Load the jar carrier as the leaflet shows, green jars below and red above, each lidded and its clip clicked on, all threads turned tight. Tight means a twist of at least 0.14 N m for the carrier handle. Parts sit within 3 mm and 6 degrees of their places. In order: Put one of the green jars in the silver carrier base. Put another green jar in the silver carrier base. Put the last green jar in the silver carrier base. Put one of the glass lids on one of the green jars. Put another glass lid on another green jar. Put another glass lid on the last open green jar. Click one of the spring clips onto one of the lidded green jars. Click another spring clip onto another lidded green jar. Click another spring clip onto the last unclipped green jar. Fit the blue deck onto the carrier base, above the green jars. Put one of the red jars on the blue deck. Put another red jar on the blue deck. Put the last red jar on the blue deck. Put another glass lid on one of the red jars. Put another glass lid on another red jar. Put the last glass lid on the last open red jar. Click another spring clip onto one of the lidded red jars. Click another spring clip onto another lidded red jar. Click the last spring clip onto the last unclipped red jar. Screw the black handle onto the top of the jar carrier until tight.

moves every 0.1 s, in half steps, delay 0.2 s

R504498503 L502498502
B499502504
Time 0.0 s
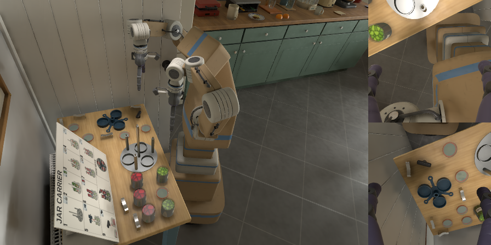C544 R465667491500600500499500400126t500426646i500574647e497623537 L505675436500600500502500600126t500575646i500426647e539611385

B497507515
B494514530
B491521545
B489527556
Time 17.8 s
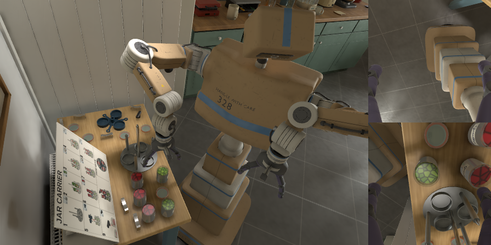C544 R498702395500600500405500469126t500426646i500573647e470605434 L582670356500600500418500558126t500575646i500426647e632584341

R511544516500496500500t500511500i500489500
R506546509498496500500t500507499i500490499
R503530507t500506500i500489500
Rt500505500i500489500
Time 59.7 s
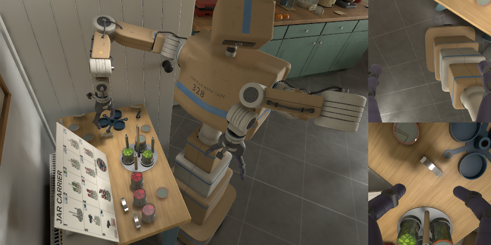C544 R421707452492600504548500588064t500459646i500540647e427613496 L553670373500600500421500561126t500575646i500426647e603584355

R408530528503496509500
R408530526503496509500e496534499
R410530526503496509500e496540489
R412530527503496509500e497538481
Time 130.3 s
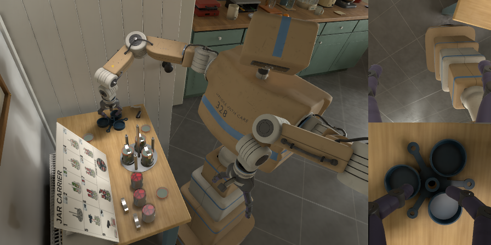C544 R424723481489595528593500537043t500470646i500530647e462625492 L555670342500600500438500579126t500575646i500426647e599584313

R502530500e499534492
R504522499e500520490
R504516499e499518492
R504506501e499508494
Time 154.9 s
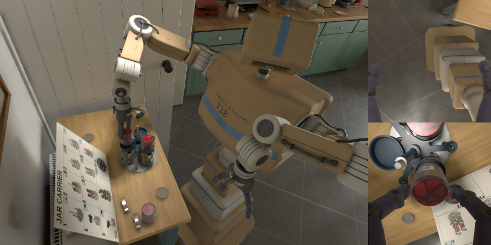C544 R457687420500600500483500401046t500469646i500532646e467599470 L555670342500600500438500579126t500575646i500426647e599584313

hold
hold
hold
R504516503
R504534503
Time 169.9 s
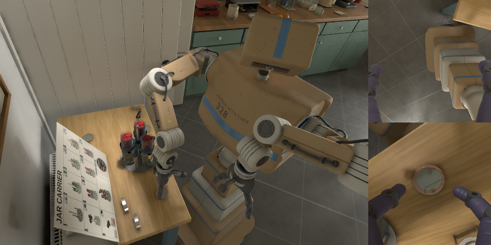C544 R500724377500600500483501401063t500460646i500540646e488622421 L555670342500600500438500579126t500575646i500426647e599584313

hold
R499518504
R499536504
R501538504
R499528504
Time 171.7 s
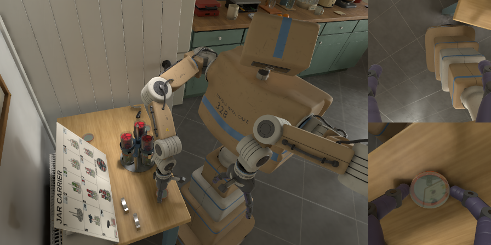C544 R500734378500600500483500402049t500467646i500533646e489631420 L555670342500600500438500579126t500575646i500426647e599584313

Rt500506499i500490498
Rt500510498i500484497
Rt500511497i500483496
R501494504t500512497i500482496
R501472504
R499444506
R496422511
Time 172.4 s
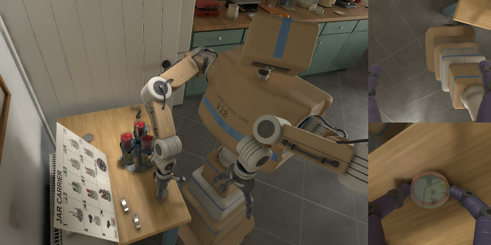C544 R500732378500600500483500402048t500468646i500532646e488630421 L555670342500600500438500579126t500575646i500426647e599584313

R493412519
R487404528500498500500
R483406536500494500500e477428539
R480410543500492500500
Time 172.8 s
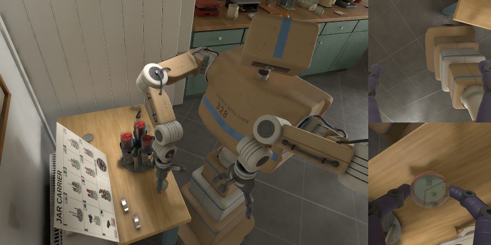C544 R498711382500600499484499401048t500468646i500532646e483617426 L555670342500600500438500579126t500575646i500426647e599584313

R477414551502492500500
R474420556502492498500
R471422562502492498500
R470428566502492500500
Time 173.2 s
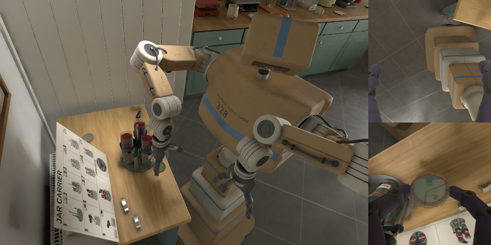C544 R492693393500600499490499401047t500468646i500532646e477603438 L555670342500600500438500579126t500575646i500426647e599584313

R467430569500492500500e484454576
R465434573502492498500e489454581
R465444573502494498500e498454579
R467472569e495472570
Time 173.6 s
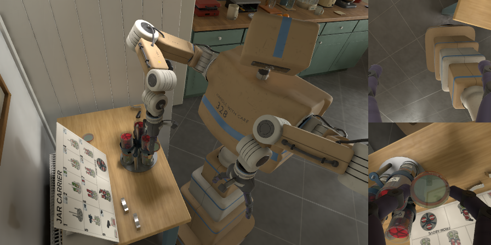C544 R486681405500600499495499400047t500468646i500532646e473593456 L555670342500600500438500579126t500575646i500426647e599584313

R470502564e488498557
R482528542
R493538517
R499526504
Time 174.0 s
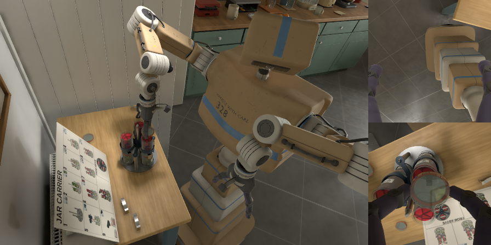C544 R480682418500600499496499400047t500468646i500532646e471591468 L555670342500600500438500579126t500575646i500426647e599584313

hold
R504498503
hold
hold
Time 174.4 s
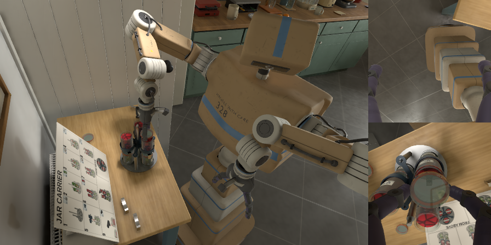C544 R479684418500600500496500400047t500468646i500532646e470593468 L555670342500600500438500579126t500575646i500426647e599584313

hold
R502496498
hold
hold
R502498500
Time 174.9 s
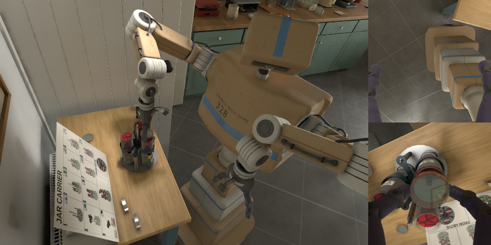C544 R479684418500600500496500400047t500468646i500532646e470593468 L555670342500600500438500579126t500575646i500426647e599584313

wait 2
R504512503
R504526503
R502524502
R502516502
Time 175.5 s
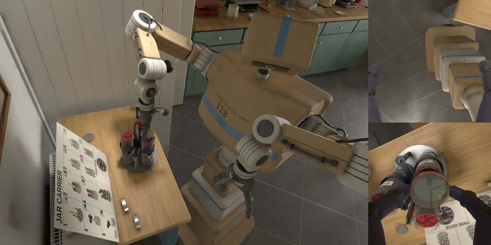C544 R480687418500600500496500400047t500468646i500532646e469595467 L555670342500600500438500579126t500575646i500426647e599584313

hold
R504500503
hold
hold
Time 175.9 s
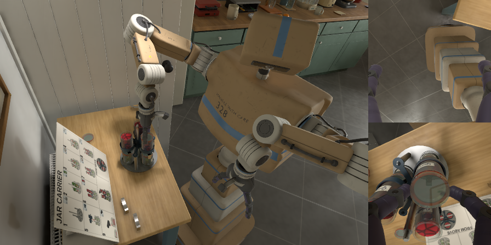C544 R479690418500600500496500400047t500468646i500532646e468596466 L555670342500600500438500579126t500575646i500426647e599584313

R502498500t500509498i500487497
Rt500503499i500495499
Rt500499500i500501500
Rt500497500i500503500
Rt500495500i500505500
Rt500493500i500507500
Ri500505500
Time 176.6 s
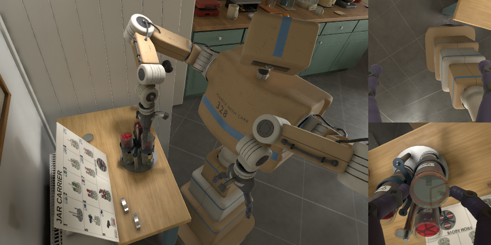C544 R480690418500600500496500400054t500465646i500535646e468597466 L555670342500600500438500579126t500575646i500426647e599584313

hold
R502494502500498500500
R505472507500490498500
R510448514499482496500
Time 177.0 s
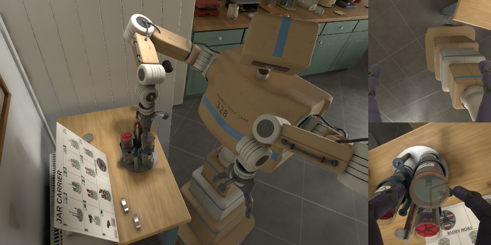C544 R480689418500600500497500400064t500459646i500540646e468596466 L555670342500600500438500579126t500575646i500426647e599584313

R520446536499476494500e512468545
R527460562501470494500
R529492578503466492500
R525522588503464492500
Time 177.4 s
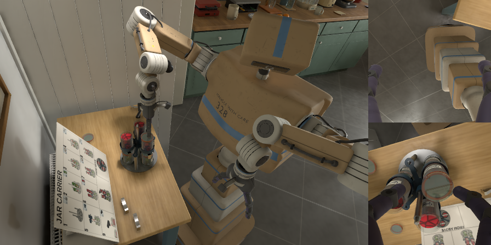C544 R484680428504600500518499402064t500459646i500540646e470591476 L555670342500600500438500579126t500575646i500426647e599584313

R515544586503466492500
R505556584504466491500
R496560581505466493500
R486560579505466493500
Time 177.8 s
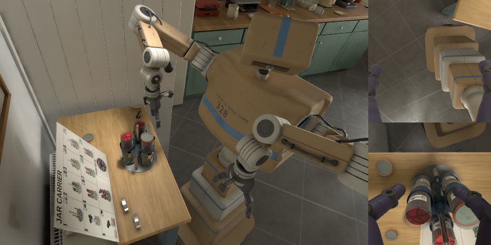C544 R486688444510600503539499408064t500459646i500540646e468598491 L555670342500600500438500579126t500575646i500426647e599584313

R476560575505464493500
R467558569505466495500e500540535
R460562564507466497500e498534524
R457562557507466497500
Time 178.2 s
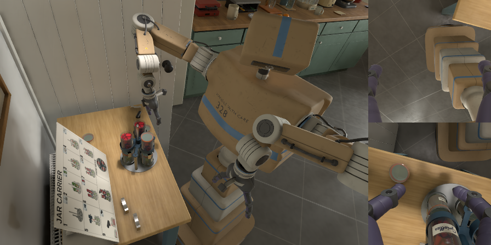C544 R481702460514599509562499421064t500459646i500540646e467609501 L555670342500600500438500579126t500575646i500426647e599584313

R461566546504474499500e495544507
R467568535502482500500e495552507
R480560521502490502500e494548501
R490548510e495538493
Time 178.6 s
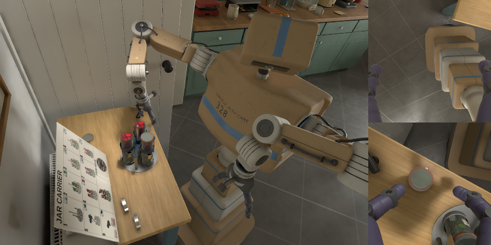C544 R473717471515598515576499435064t500459646i500540646e467619504 L555670342500600500438500579126t500575646i500426647e599584313

R498526502
hold
hold
hold
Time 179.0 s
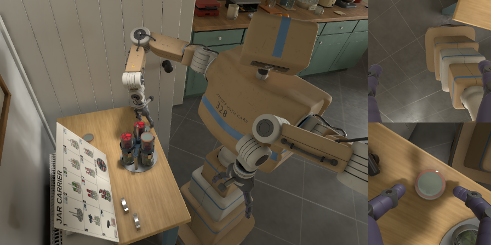C544 R471724473513598516577500436064t500459646i500540646e466624504 L555670342500600500438500579126t500575646i500426647e599584313

hold
R502498500
R502508500
R504526499e498524489
R504534499e496530489
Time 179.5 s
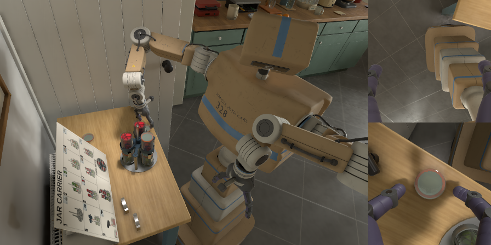C544 R471726472513598516577500436064t500459646i500540646e466624504 L555670342500600500438500579126t500575646i500426647e599584313

R502532500
R502524498
R504518499500500500500
R502510500
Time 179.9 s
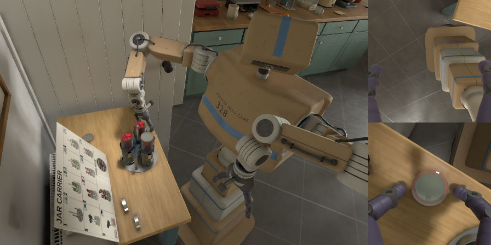C544 R471732472513598516577500436064t500459646i500540646e465629502 L555670342500600500438500579126t500575646i500426647e599584313

hold
hold
hold
hold
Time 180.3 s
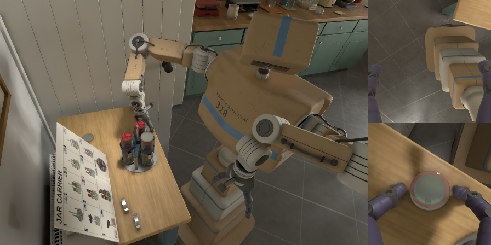C544 R471734472513598516577500436064t500459646i500540646e465630501 L555670342500600500438500579126t500575646i500426647e599584313

hold
R504496499
hold
R502496498
R502496498
hold
Rt500505500i500495500
hold
Rt500505500i500495500
Rt500505500i500495500
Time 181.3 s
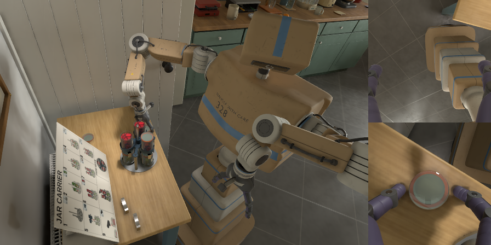C544 R471734472513598516577500436060t500461646i500538646e465630501 L555670342500600500438500579126t500575646i500426647e599584313

Rt500505500i500495500
Rt500505500i500495500
Rt500501500i500497500
Rt500505499i500491498
Rt500510498i500484497
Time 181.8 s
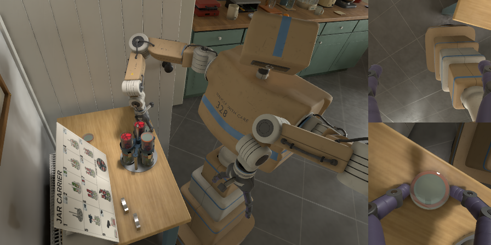C544 R471734472514598516577500436050t500466646i500534647e465630501 L555670342500600500438500579126t500575646i500426647e599584313

Rt500511497i500483496
R502492500t500512497i500483496
R502470500
R504444501t500512498
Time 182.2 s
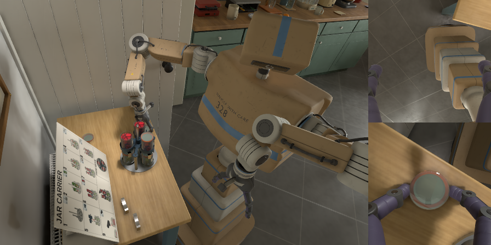C544 R471734472514598516577500436048t500467646i500532646e465630501 L555670342500600500438500579126t500575646i500426647e599584313

R504420499
R502404498
R501398494e508454514
R502398488e505436495
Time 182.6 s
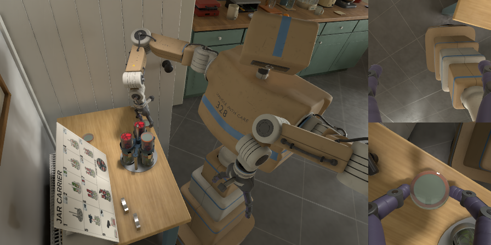C544 R471715472513598515577500436048t500468646i500532646e467624507 L555670342500600500438500579126t500575646i500426647e599584313

R502400478e504424480
R500402464e502420466
R499412449e503418448
R498420435e504420434
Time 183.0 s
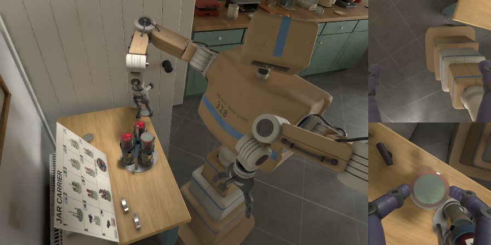C544 R471697467513598515577500436048t500468646i500532646e469609505 L555670342500600500438500579126t500575646i500426647e599584313

R498434422e502438423
R497448414
R497462414
R498474418e509466416
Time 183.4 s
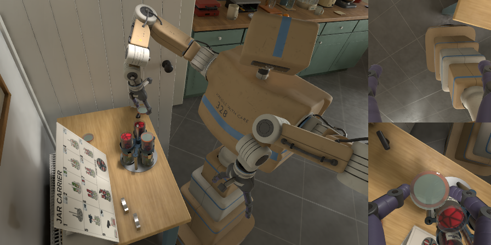C544 R470683451513598516577500436048t500468646i500532646e469595490 L555670342500600500438500579126t500575646i500426647e599584313

R500500443e507480438
R500520467
R502520486
hold
